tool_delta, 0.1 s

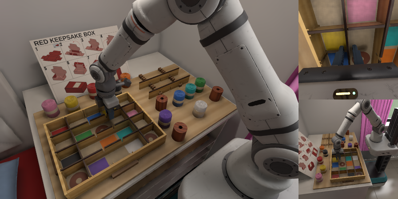R -142 538 474, -1 100 0, 57 0 -82, 20. Base. Camera 593, 3 68 73, 100 -5 0

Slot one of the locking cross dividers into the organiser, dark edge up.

R501499479500500500500 B500500500
